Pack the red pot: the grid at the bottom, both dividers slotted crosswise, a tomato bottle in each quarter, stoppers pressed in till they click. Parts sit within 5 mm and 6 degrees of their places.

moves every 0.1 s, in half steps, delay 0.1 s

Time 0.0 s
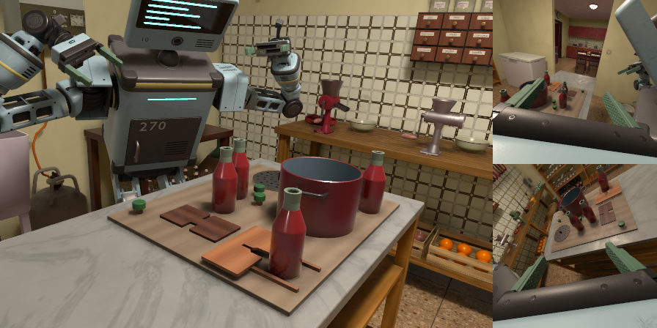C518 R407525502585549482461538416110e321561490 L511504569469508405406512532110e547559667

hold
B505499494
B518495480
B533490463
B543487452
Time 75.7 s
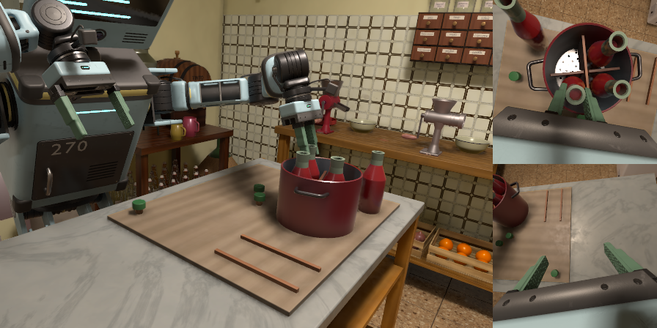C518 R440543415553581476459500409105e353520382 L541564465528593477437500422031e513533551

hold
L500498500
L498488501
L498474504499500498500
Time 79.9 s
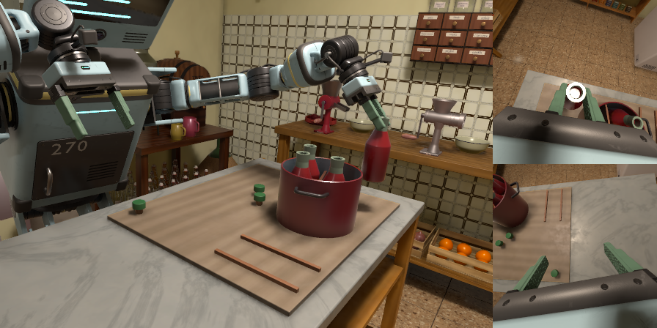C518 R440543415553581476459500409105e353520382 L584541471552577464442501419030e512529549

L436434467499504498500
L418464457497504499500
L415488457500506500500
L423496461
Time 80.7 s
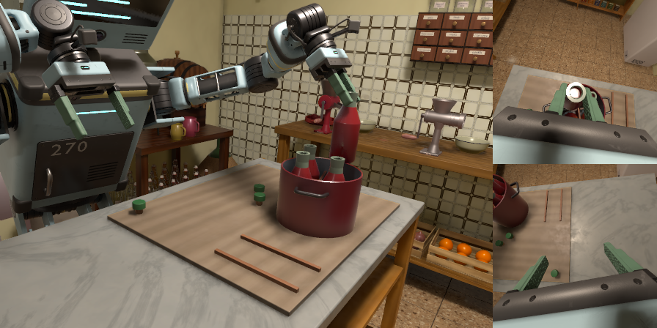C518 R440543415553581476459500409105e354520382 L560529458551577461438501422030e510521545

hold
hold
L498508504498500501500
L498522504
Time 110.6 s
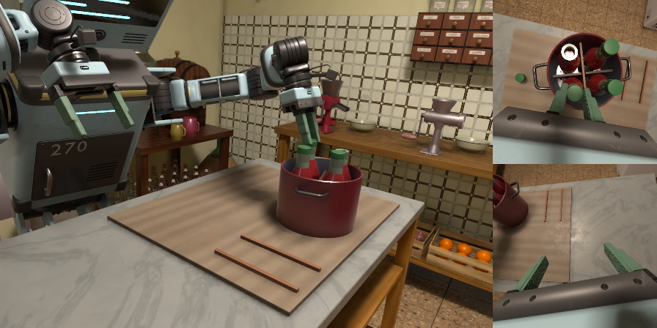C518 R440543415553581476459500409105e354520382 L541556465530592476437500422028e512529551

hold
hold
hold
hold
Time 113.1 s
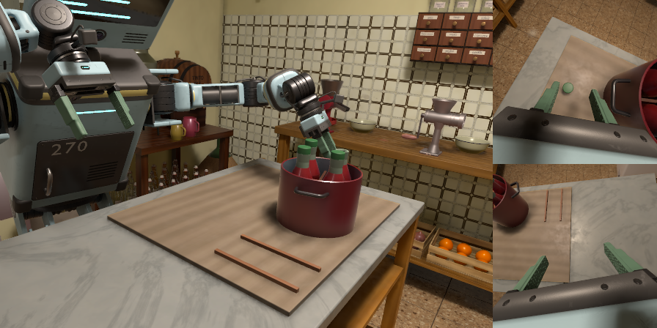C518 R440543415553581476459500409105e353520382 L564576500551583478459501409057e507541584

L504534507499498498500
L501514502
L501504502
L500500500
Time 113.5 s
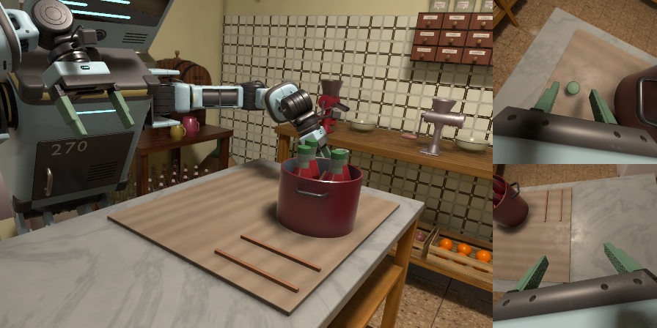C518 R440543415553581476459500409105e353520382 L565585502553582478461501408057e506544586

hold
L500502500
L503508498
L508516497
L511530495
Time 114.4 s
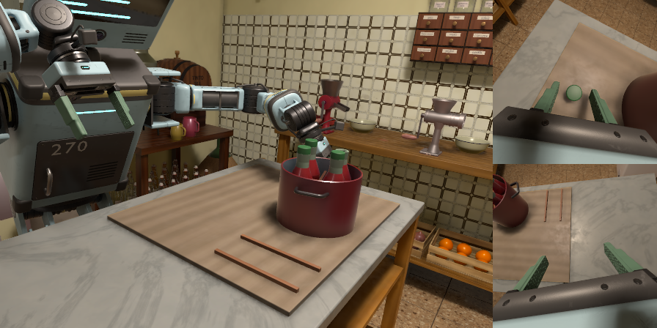C518 R440543415553581476459500409105e353520382 L568593501553582479462501408057e507546583

hold
hold
L500500500500500500460
L500500500500500500460
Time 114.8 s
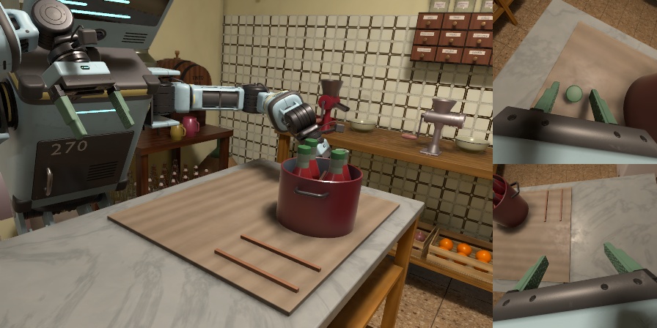C518 R440543415553581476459500409105e353520382 L568594501553582478461500408057e507545583

L500500500500500500460
L500500500500500500460
L500500500500500500471
hold
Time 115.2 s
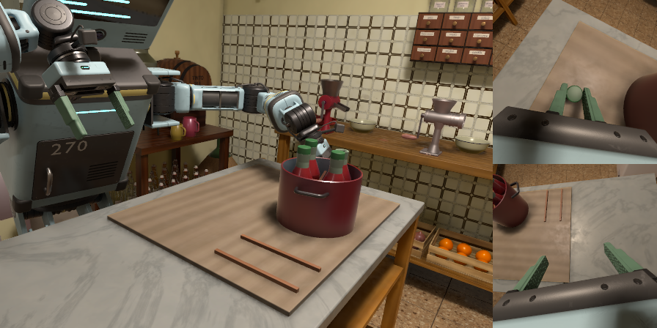C518 R440543415553581476459500409105e353520382 L568594501553582478461501408028e507545583

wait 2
L500488500
L500472500
L498446494500502500500
L495426484
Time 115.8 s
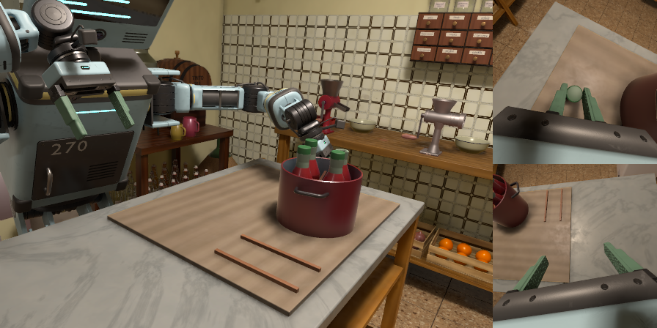C518 R440543415553581476459500409105e353520382 L568590501553582478461501408028e507545583

L489412471500504500500
L483404459500504500500
Re500500500 L478406447501506502500e513464454
L475412438500506500500e512460445
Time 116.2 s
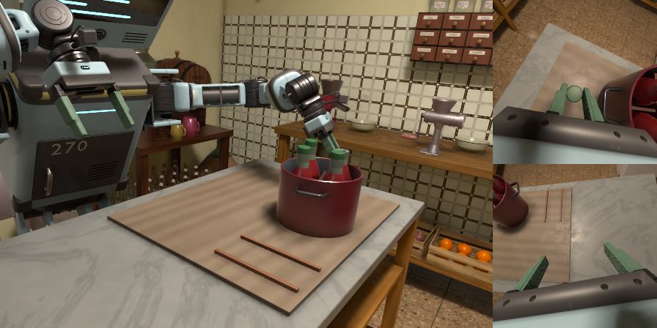C518 R440543415553581476459500409105e353520382 L565570493552582477459500409028e509540579

L474416433500506500500
L474422429500506500500
L475432431500506500500
L476444440500506500500
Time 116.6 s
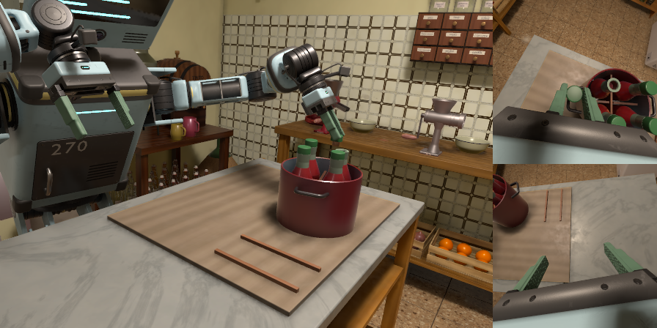C518 R440543415553581476459500409105e354520382 L560553478551582474454501411028e512532565

L482460457
L490476473
L497492488
L500498496
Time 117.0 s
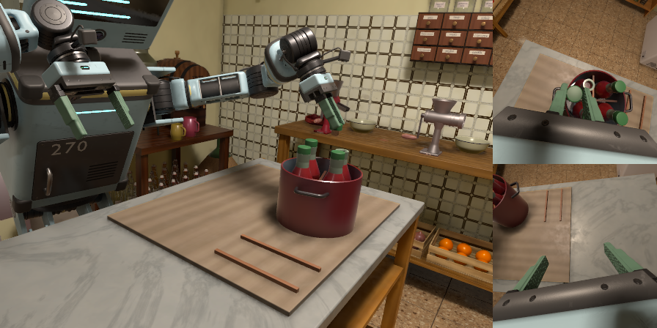C518 R440543415553581476459500409105e354520382 L557545470550582473452501412028e512527555

hold
L498500501500502500500
hold
hold
L504502491
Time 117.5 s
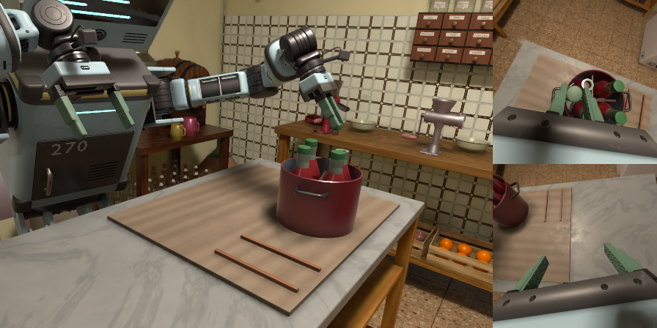C518 R440543415553581476459500409105e353520382 L557545470550582473452501412028e512527555

L507504477
L509508459
L512514448
L510522456
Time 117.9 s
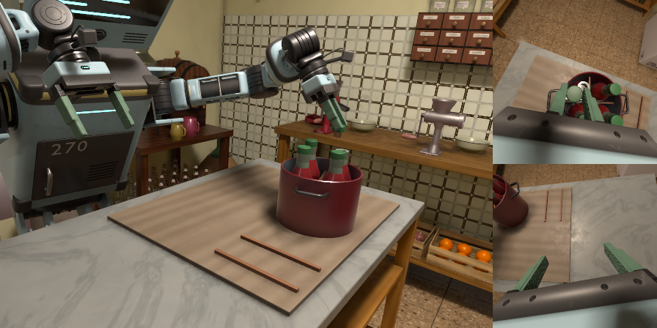C518 R440543415553581476459500409105e353520382 L558546465550583473452500412028e512527550

L507528474
L504526488
L501522497
L500518500e501504509
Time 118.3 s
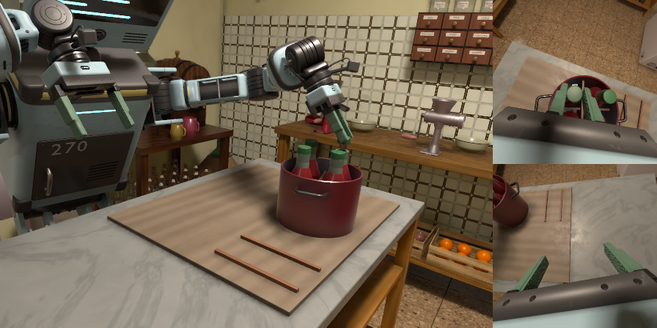C518 R440543415553581476459500409105e354520382 L560551459550582473452501412028e512529544

L500520500e502504506
L500522500501500502500e501506502
L502526499502500503500e501506497
L503530501503500505500
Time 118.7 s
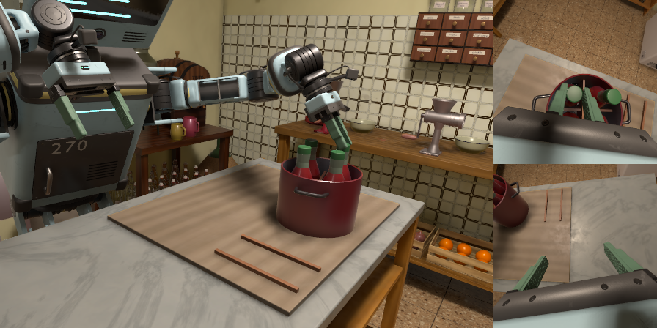C518 R440543415553581476459500409105e353520382 L560555458550582473452500412028e512530545

L504540500504500507500
L506548498505500508500
L506556498
L505556497505500508500
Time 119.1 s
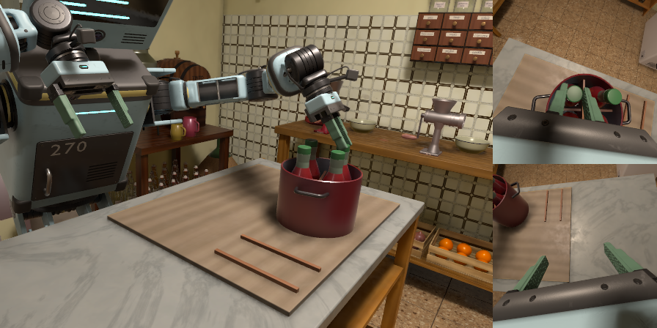C518 R439543416553581476459500409105e354520382 L560555458550582473452500412028e512530545

L506554498
L504548500
L504538500506500506500
L502522499504500502500
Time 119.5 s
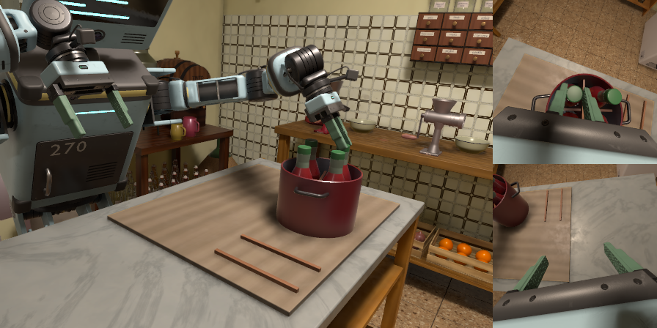C518 R439543416553581476459500409105e354520382 L560555459549582472452500412028e512530545

L500506500500500500500
L500498500
L500492500
L500490500
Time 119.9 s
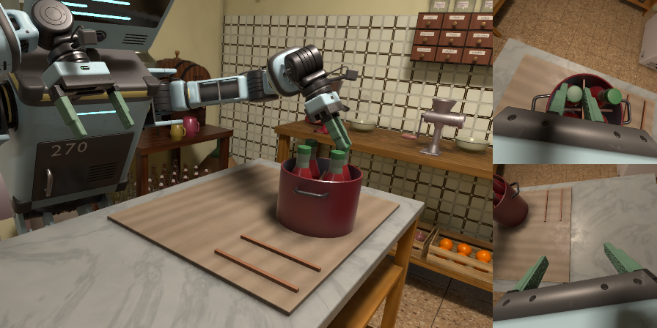C518 R440543415553581476459500409105e354520382 L560555458550582473452500412028e512530546

hold
hold
hold
hold
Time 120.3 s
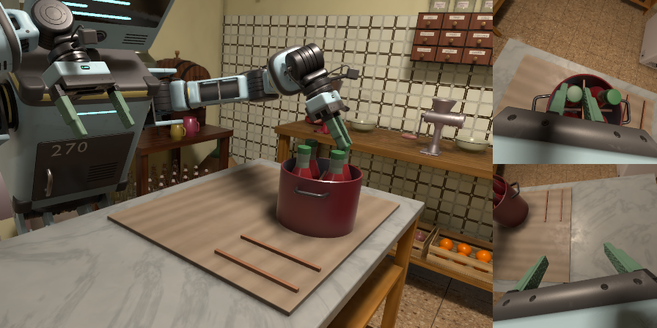C518 R440543415553581476459500409105e354520382 L560555459549583473452500412028e512530545

L498500501
L497506499499500498520
hold
L498504501
hold
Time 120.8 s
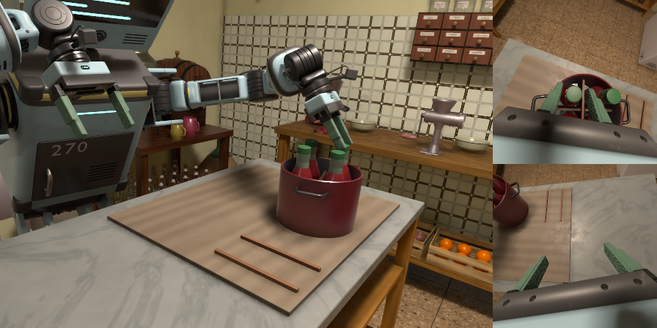C518 R440543415553581476459500409105e354520382 L560555458550582472452500412048e512530546

L500502500
L497490502
L490478506
L475472523
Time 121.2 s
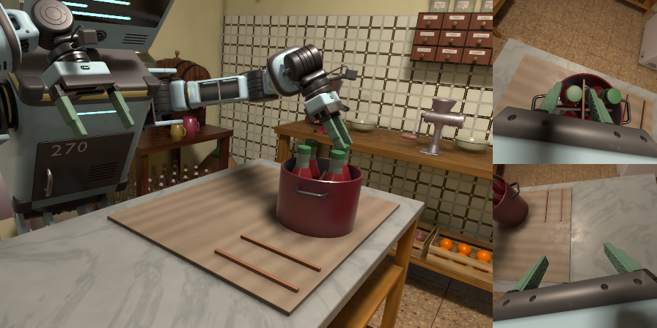C518 R440543415553581476459500409105e354520382 L559554459550582472452500412048e512530546

L456472542500500500540
L442478561500500500540
L432486572500502500540
L425490576501502502540e493498578
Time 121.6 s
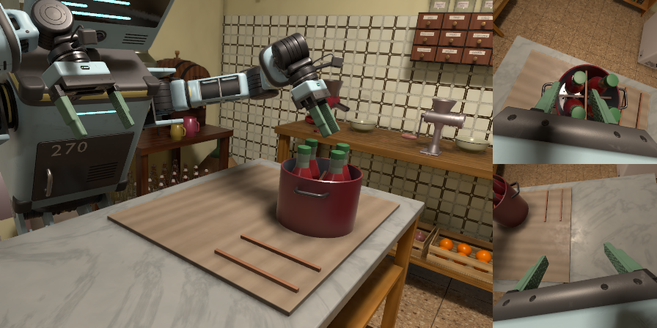C518 R440543415553581476459500409105e354520382 L550549467550582472452500412063e512528555

L423492577501502502532
L423492577
L425494576501502502500
L432492569
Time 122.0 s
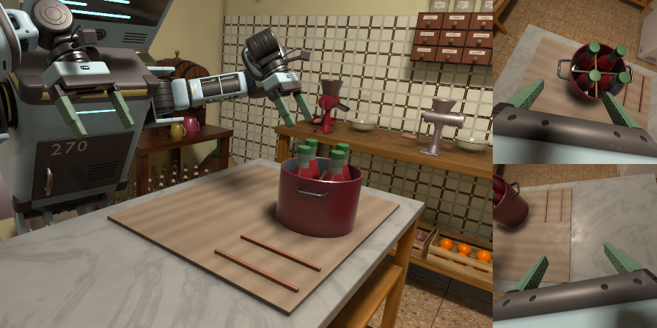C518 R440543415553581476459500409105e353520382 L534546483550582471450500413110e510529571

L442492561503502501500
L459496543
L476498525
L489500512
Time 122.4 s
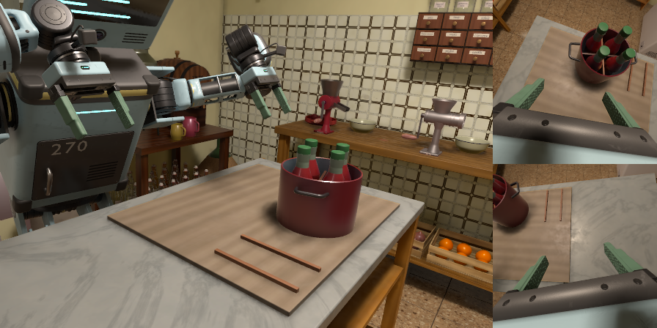C518 R440543415553581476459500409105e353520382 L521544496550582471449501414110e506531582

hold
hold
hold
hold
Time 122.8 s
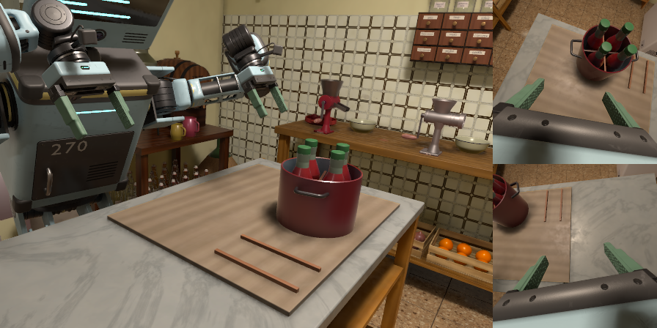C518 R440543415553581476459500409105e353520382 L520544497550582472449501414110e506531583

hold
hold
hold
hold
